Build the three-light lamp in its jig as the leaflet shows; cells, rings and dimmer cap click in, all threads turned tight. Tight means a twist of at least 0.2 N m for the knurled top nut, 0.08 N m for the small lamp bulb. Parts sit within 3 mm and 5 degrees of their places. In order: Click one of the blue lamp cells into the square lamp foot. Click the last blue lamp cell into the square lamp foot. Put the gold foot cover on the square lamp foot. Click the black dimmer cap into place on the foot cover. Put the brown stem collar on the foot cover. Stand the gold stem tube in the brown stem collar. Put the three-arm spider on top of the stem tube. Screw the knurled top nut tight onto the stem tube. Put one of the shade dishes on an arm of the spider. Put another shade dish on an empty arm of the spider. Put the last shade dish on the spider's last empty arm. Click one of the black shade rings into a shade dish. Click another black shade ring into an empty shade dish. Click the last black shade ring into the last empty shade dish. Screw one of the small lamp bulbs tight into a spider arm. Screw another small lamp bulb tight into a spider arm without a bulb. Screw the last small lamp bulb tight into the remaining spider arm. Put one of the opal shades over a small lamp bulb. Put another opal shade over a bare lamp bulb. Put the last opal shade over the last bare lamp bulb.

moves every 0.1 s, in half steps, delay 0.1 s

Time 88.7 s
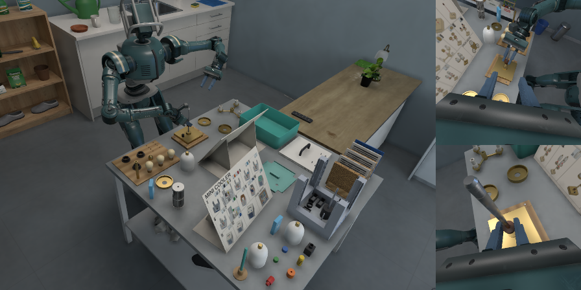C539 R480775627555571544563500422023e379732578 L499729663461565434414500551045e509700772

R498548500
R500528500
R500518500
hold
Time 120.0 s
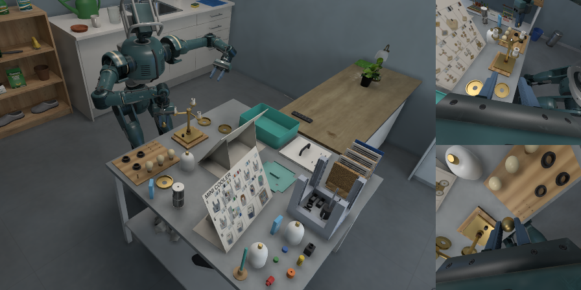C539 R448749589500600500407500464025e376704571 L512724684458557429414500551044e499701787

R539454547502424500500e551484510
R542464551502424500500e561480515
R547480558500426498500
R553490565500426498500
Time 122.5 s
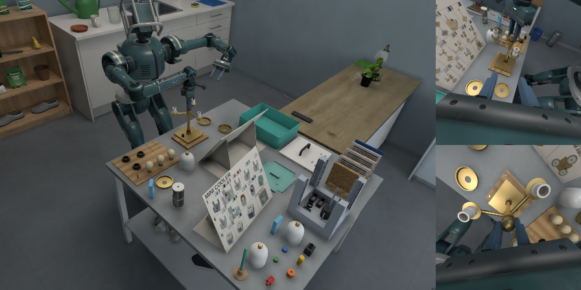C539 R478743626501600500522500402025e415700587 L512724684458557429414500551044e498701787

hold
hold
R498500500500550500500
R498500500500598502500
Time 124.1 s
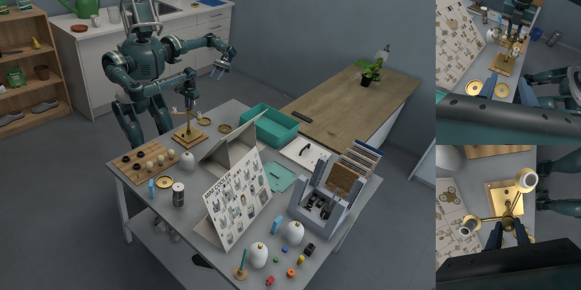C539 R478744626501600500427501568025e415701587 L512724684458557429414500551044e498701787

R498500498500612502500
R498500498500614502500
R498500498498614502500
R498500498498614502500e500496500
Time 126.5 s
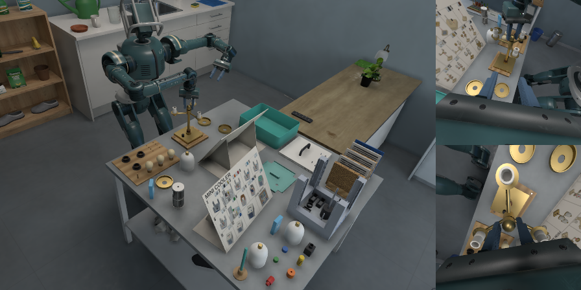C539 R478744626500600500600500508033e415700587 L512724684458557429414500551044e498701787

R500500500502386498500e500498500
R500500500502386498500
R500500500502386500500
R500500500502388500500
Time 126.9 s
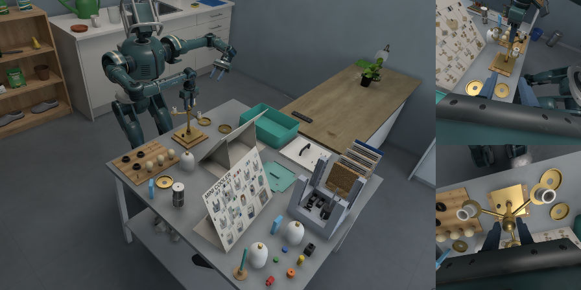C539 R478744626500600500558499581033e415700587 L512724684458557429414500551044e498701787

R500500500500386498500e500498500
R500500500500388498500
R500500500502388500500
R500500500502388500500
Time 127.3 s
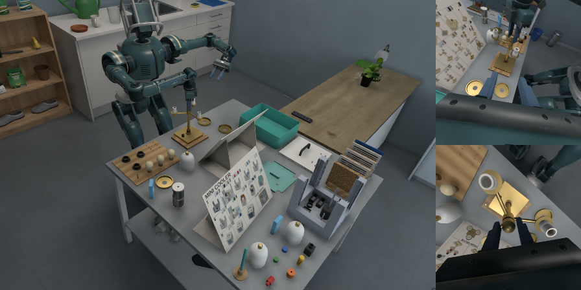C539 R478744626501600500476500597033e415700587 L512724684458557429414500551044e498701787

R500500500500386500500e502496500
R500500500500386500500
R500500500502386500500
R500500500502388498500
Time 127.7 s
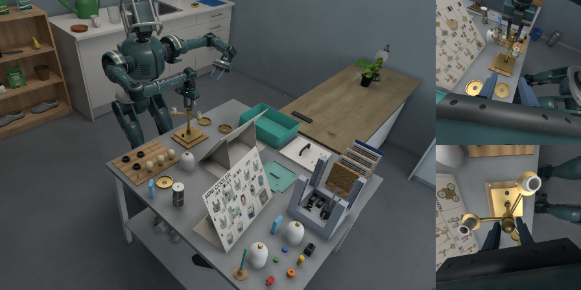C539 R478744626500600500410500544033e415700587 L512724684458557429414500551044e498701787

R500500500502386498500e500498498
R500500500502386500500
R500500500502386500500
R500500500502388498500e500500498
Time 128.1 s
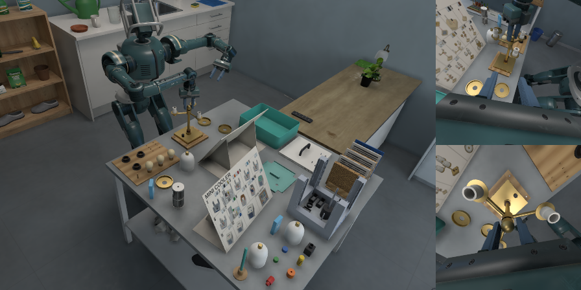C539 R478744626500600500408500460033e415701587 L512724684458557429414500551044e498701787

R500500500502386498500
R500500500500386498500
R502500500500386498500e502498500
R500500500502394500500
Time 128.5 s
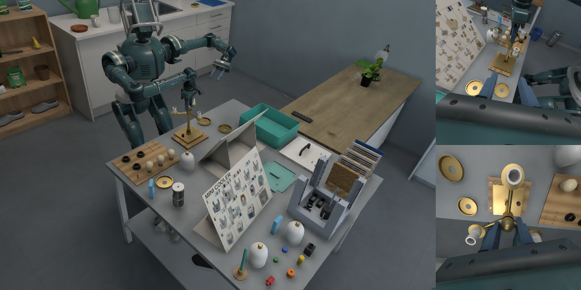C539 R478744626500600500471500404033e415701587 L512724684458557429414500551044e498701787

R500500500502436500500
R500500500500478500500
hold
hold
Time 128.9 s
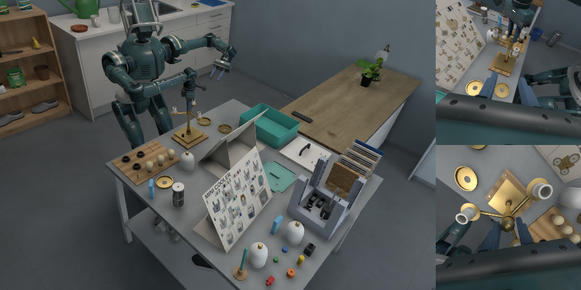C539 R478744626500600500522500402033e415701587 L512724684458557429414500551044e499701787

R500500500500502500467
hold
hold
hold
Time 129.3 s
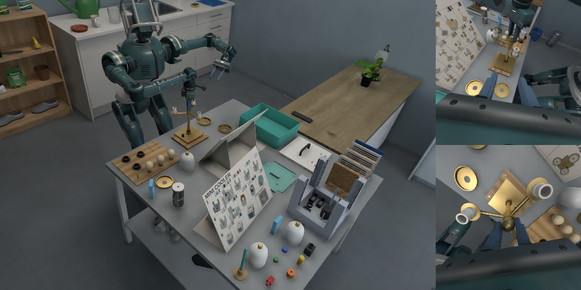C539 R478744626500600500521500402026e415701587 L512724684458557429414500551044e498701787

R500500500500526500500
R500500500500572500500
R500500498498602500500e498496498
R500500498498612502500
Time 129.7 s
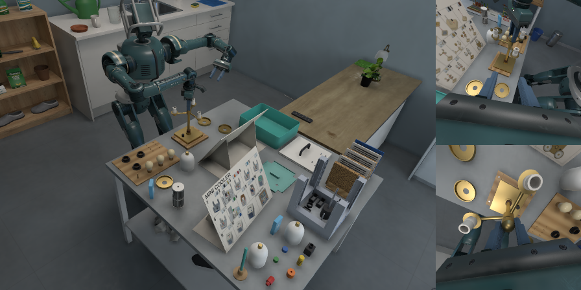C539 R478744626500600501485501401026e415701587 L512724684458557429414500551044e498701787

R500500498498612502500
R500500498498614502500e502498500
R500500498496614502500
R500500496496612502500
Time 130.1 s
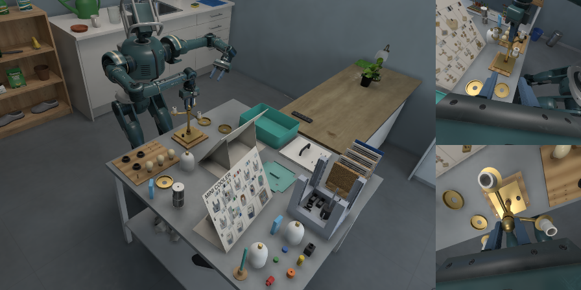C539 R478744626501600501421501438026e415701587 L512724684458557429414500551044e498701787

R498500496498612502500e502496500
R498500496498614502500
R498500496498614504500
R498500496498614504500e502496500
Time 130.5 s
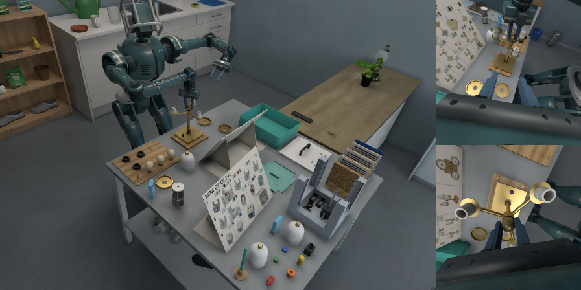C539 R478744627501600501402501519026e415701587 L512724684458557429414500551044e498701787

R498500498498614504500
R496500498498614502500
R496500498498614502500e498496500 Le500502500
R496500498500614502500
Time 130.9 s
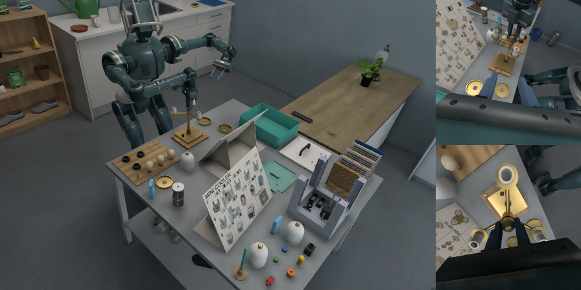C539 R478744626501600500461500592026e415701587 L512724684458557429414500551044e498701787

R496500498500614502500
R496500498498614504500e500498502
R496500500498614504500
R496500500498612502500
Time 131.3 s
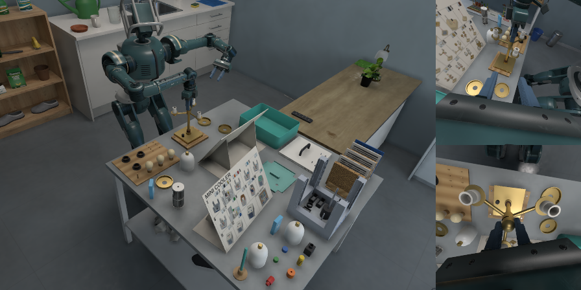C539 R478744626501600500546499589026e415700587 L512724684458557429414500551044e498701787

R496500500498612502500e498496500
R496500500498612502500
R496500500498614502500
R498500500500612502500e500498500
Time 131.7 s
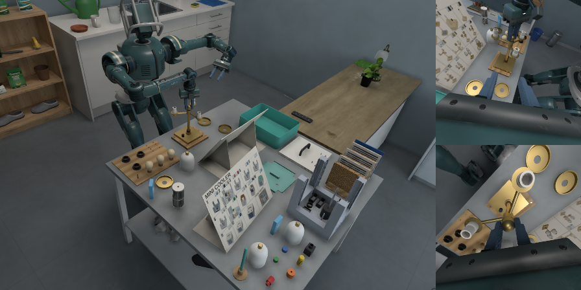C539 R478744626501600500597499523026e415700587 L512724684458557429414500551044e499701787

R498500500500586502500
R498500500500542502500
hold
hold
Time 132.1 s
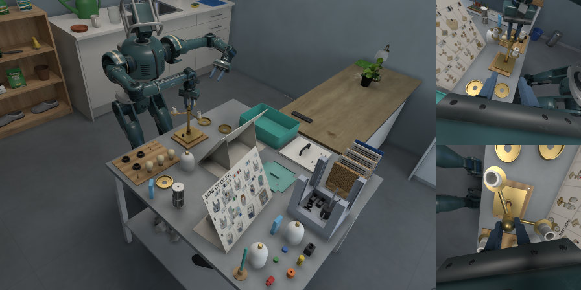C539 R478744626501600500596499472026e414700587 L512724684458557429414500551044e498701787

R498500500500500502510
R498500500500500502507
hold
hold
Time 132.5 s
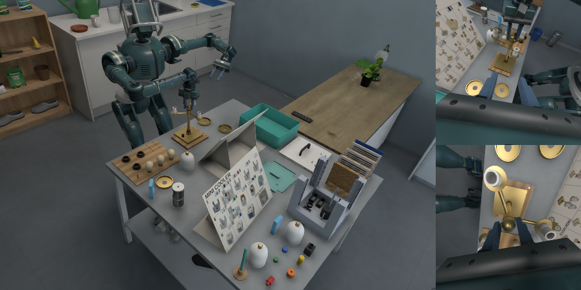C539 R478744626501600500596499472033e414700587 L512724684458557429414500551044e498701787

R502500502500490502500
R500500500500450500500
R500500500502410500500
R500500500502392500500e498498500
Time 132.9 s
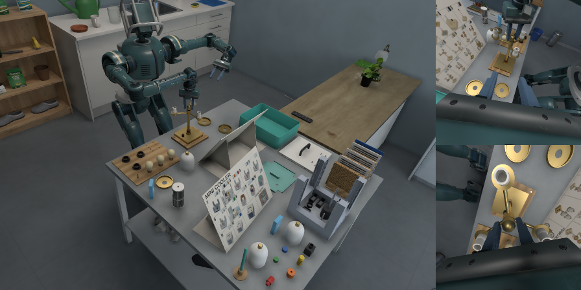C539 R478744626500600500600500498033e415700587 L512724684458557429414500551044e498701787

R500500500502388498500
R500500500502386498500
R500500500500386500500e500500500
R500500500500386500500
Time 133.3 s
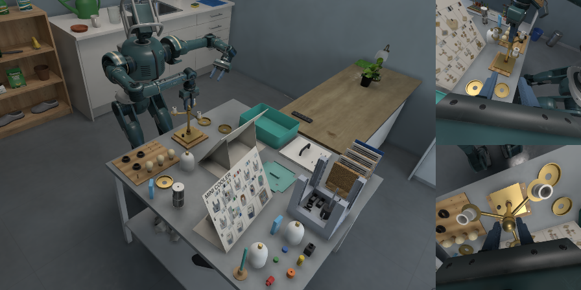C539 R478744626500600501574499567033e415701587 L512724684458557429414500551044e499702787

R500500500502388500500
R500500500502388500500e500500500
R500500500502388498500
R500500500502388498500
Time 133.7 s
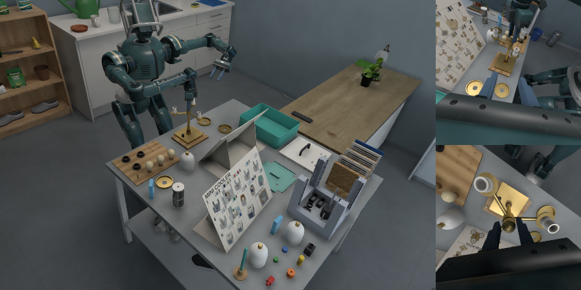C539 R478744626500600500486500599033e415701587 L512724684458557429414500551044e499701787

R500500500500388500500e502498500
R500500500500386500500
R500500500502386500500
R500500500502388498500e500500498
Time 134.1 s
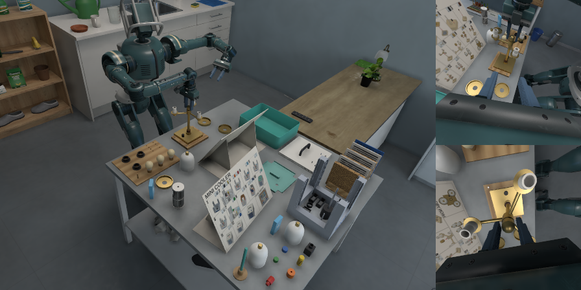C539 R478744626500600500415500553033e415701587 L512724684458557429414500551044e498701787

R500500500502386498500
R500500500500388500500
R500500500500386500500e502498500
R500500500502386498500
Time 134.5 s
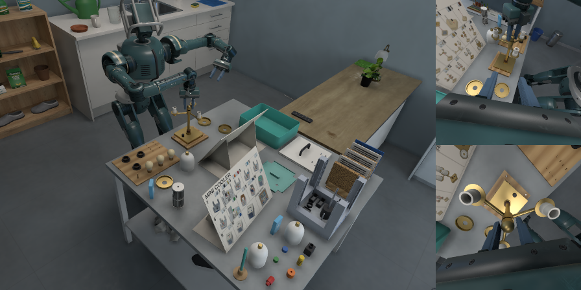C539 R478744626500600500404500470033e415701587 L512724684458557429414500551044e498701787

R500500500502388498500
R500500500502386500500e502498500
R500500500502386500500
R500500500502388498500
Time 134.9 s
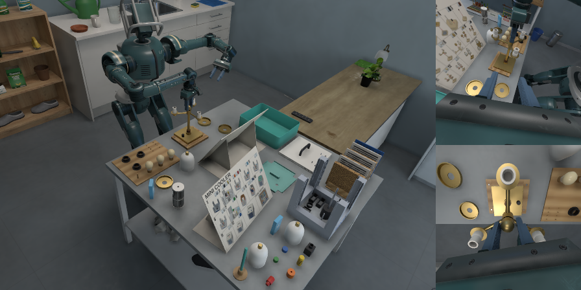C539 R478744626500600500461500408033e415701587 L512724684458557429414500551044e498701787

R500500500500394498500
R500500500500436500500
R500500502500476500500
hold
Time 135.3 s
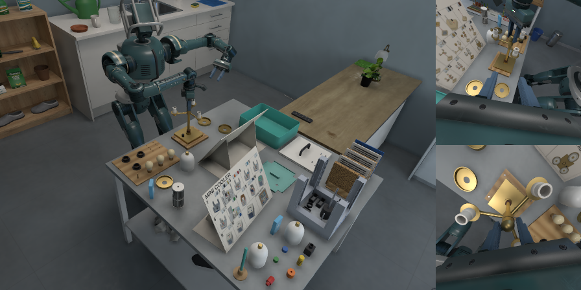C539 R478744626500600500521500402033e415701587 L512724684458557429414500551044e498701787

hold
R500500498500502500467
Re500494498
hold
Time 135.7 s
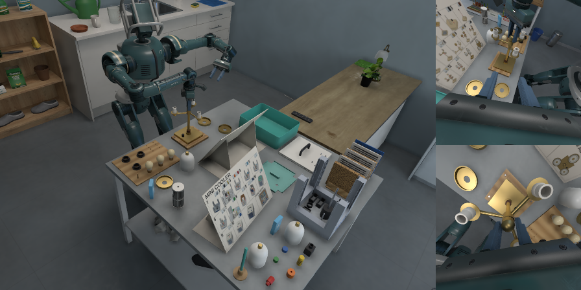C539 R478744626500600500521500402026e415701587 L512724684458557429414500551044e498701787

hold
R500500500500508500500
R502500500500548500500
R502500500500590500500
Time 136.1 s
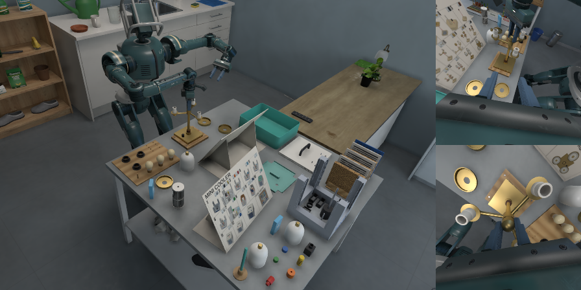C539 R478744626500600500514500401025e415701587 L512724684458557429414500551044e498701787

R500500498498610500500e502498500
R500500498498614502500
R500500498498614502500
R500500498498614502500e502496500
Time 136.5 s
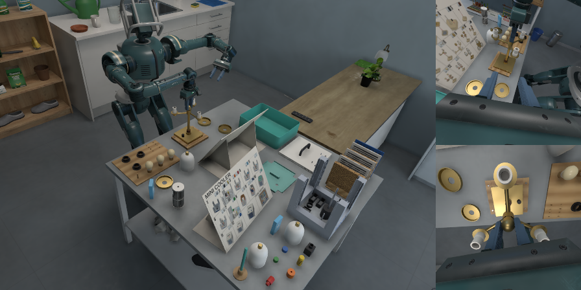C539 R478744627500600501437501423025e415701587 L512724684458557429414500551044e498701787

R500500496498614502500
R500500496496614502500
R498500496496612502500e502496500
R498500496498614502500
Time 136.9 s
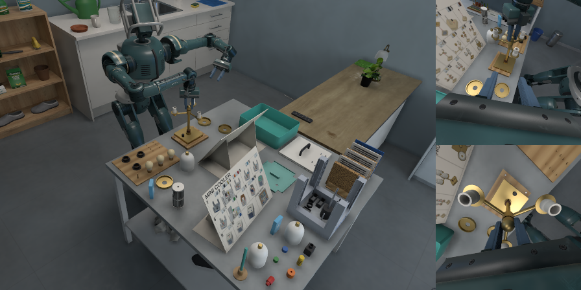C539 R478744627501600501400501498025e415701587 L512724684458557429414500551044e498701787

R498500496498614504500
R498500496498614504500e502496500
R497500496498614502500
R496500498498616502500
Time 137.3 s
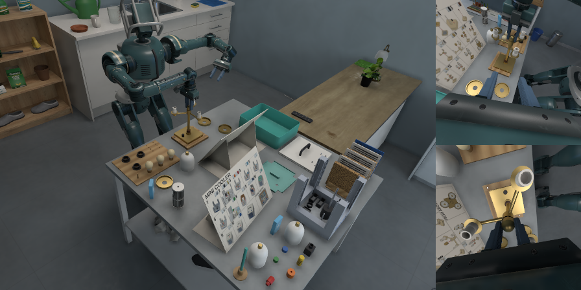C539 R478744627501600500426500567025e415701587 L512724684458557429414500551044e498701787

R496500498500614502500e500496500 Le500502500
R496500498500614502500
R496500498500612504500
R496500500498614504500
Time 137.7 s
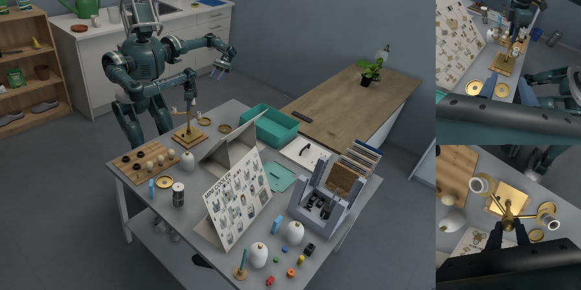C539 R478744626501600500504499600025e415700587 L512724684458557429414500551044e498701787

R496500500498614502500e498496500
R496500500498614502500
R496500500498614502500
R496500500498614502500e500498500
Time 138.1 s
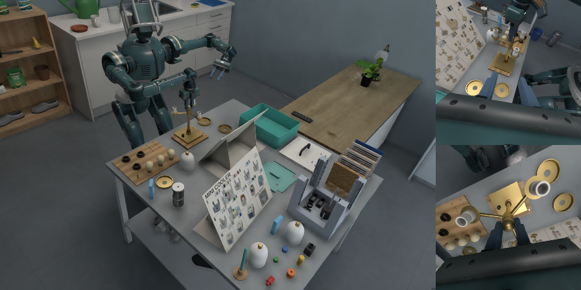C539 R478744626501600500585499553025e415700587 L512724684458557429414500551044e499701787

R498500500498614502500
R498500502498606502500
R498500502500564502500
R498500502500522502500
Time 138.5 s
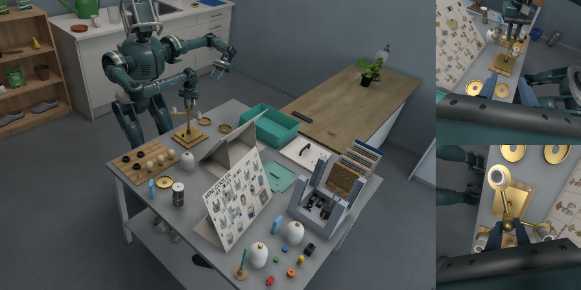C539 R478744626501600500597499476025e415701587 L512724684458557429414500551044e498701787

hold
hold
R498500500500500502510
R498500500500500502507
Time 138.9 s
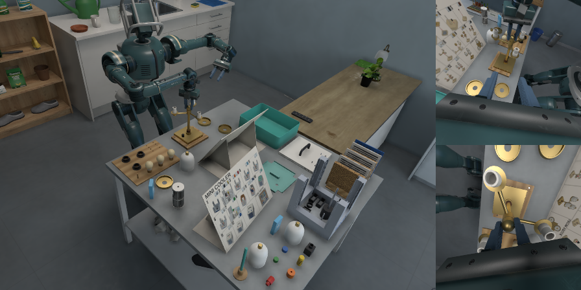C539 R478744626501600500596499472025e415701587 L512724684458557429414500551044e498701787

R500500500
hold
R500500500502492500500
R500500500502450500500e496494500
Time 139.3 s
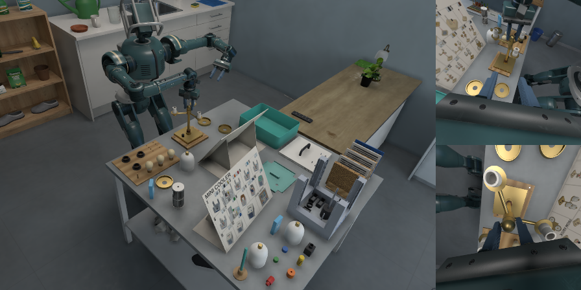C539 R478745626500600500596500473032e415701587 L512724684458557429414500551044e498701787

R500500500500408498500
R500500500500392498500
R500500500502388500500
R500500500502386500500e502500502
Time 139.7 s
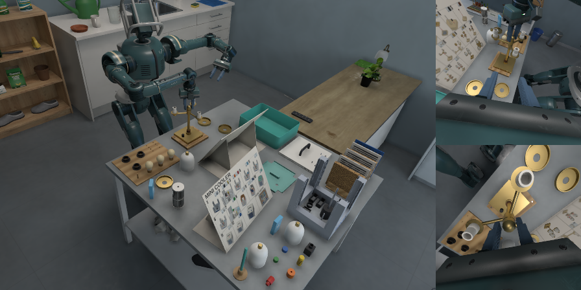C539 R478745626500600500592500539032e415700587 L512724684458557429414500551044e498701787

R500500500502386500500
R500500500502388500500
R500500500502388500500e500498500
R500500500500386498500
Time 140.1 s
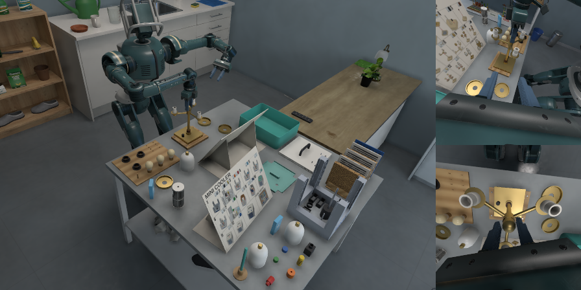C539 R478745626500600501530499596032e415701587 L512724684458557429414500551044e499701787

R500500500500386498500
R500500500502386500500
R500500500502386500500e502498500
R500500500502386500500
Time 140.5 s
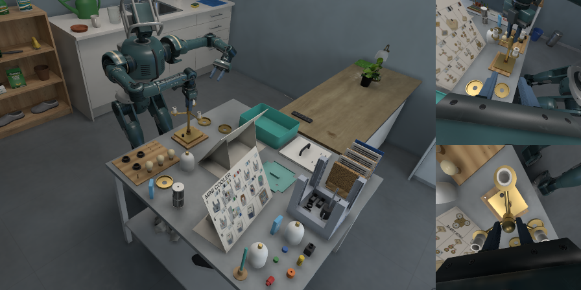C539 R478744626500600500446500584032e415701587 L512724684458557429414500551044e498701787

R500500500502386498500
R500500500502388498500
R500500500500388500500e502496500
R500500500500386500500
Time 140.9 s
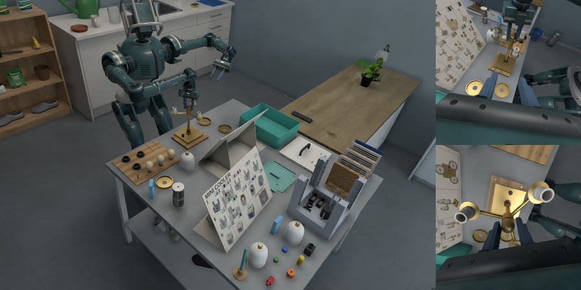C539 R478744626500600501401500513032e415701587 L512724684458557429414500551044e498701787

R500500500502386498500
R500500500502386498500e498500498
R500500500502386500500
R500500500500388500500
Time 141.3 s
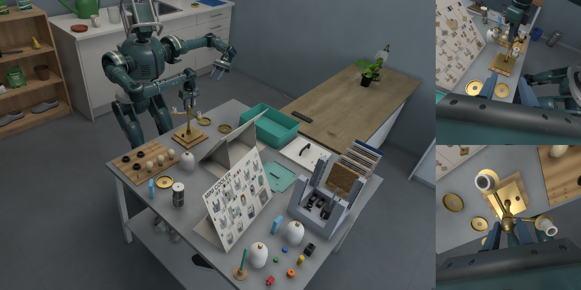C539 R478745626500600500426500433032e415701587 L512724684458557429414500551044e498701787

R500500500502388498500e500498498
R500500500502386498500
R500500500502394498500
R500500500500434500500
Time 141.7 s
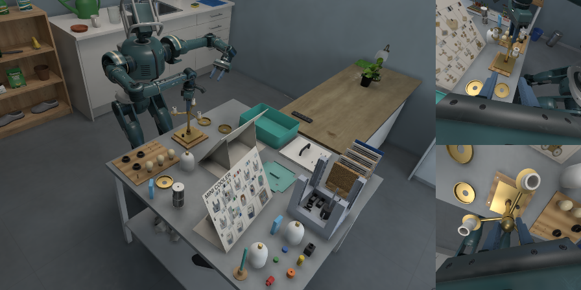C539 R478744626500600500492500400032e415701587 L512724684458557429414500551044e499701787

R500500500500478500500
R500500500500496500500
hold
hold
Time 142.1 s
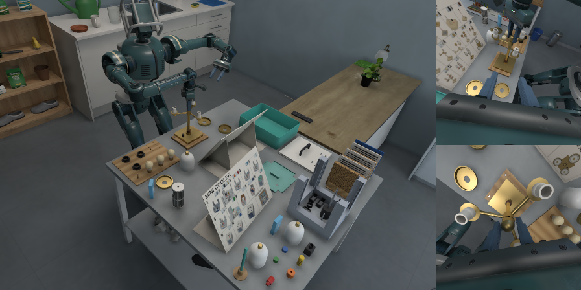C539 R478744626500600500522500402032e415701587 L512724684458557429414500551044e499701787

R502500500500500500467
hold
R500500500
hold
R500500500500510500500
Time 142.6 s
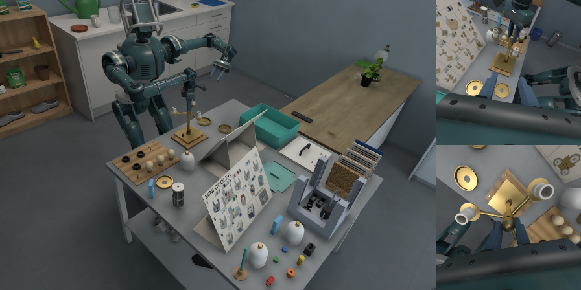C539 R478744626500600500522500402025e415701587 L512724684458557429414500551044e499701787

R500500500500550500500
R500500500498590500500e498496498
R500500498498610500500
R500500498498612502500
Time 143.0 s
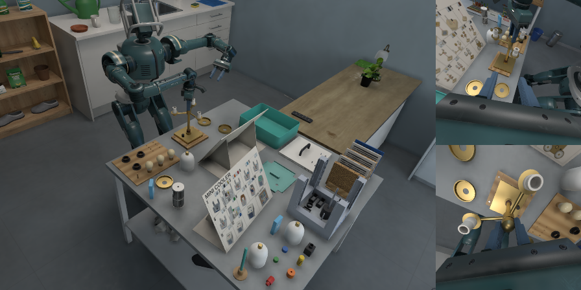C539 R478745626500600501485501401025e415701587 L512724684458557429414500551044e499701787

R500500498498612502500e502496500
R500500498498614502500
R500500498496614502500
R498500498496614503500e502498500
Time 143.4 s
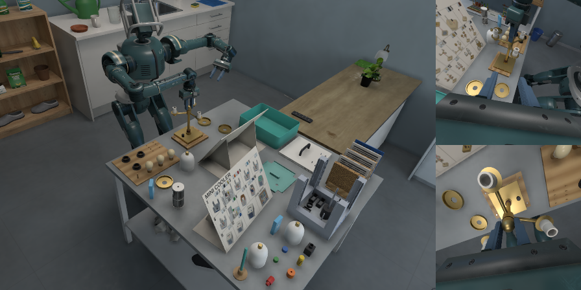C539 R478745626501600501422501438025e415701587 L512724684458557429414500551044e499701787

R498500498498614504500
R498500498498612502500
R498500498498614502500e502496500
R498500498498614502500
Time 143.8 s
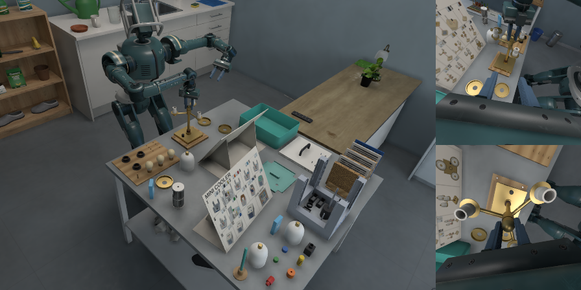C539 R478745626501600501405501530025e415701587 L512724684458557429414500551044e498701787

R498500498498614502500
R496500498500614502500e500498498
R496500498500612502500
R496500498500612504500
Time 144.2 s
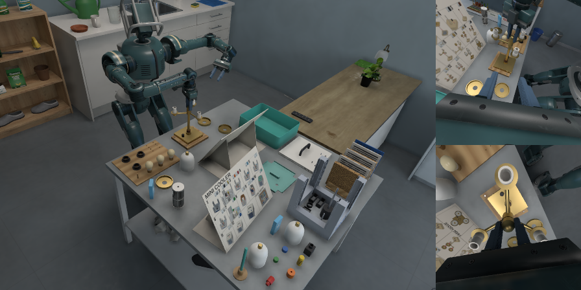C539 R478745626501600500452500588025e415701587 L512724684458557429414500551044e499701787

R496500498500614504500e502498500
R496500500498614502500
R496500500498614502500
R496500500498614502500e502498500
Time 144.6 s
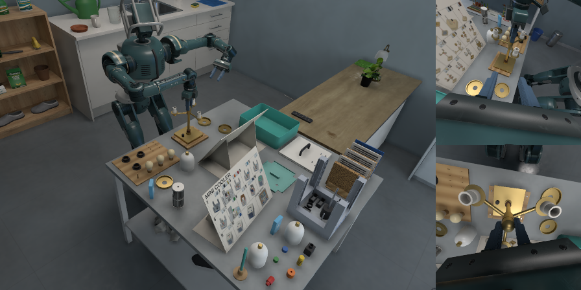C539 R478745626501600501545499589025e415701587 L512724684458557429414500551044e499701787

R496500500498614502500
R498500500498614504500e502496500
R498500500500614504500
R498500500498606502500
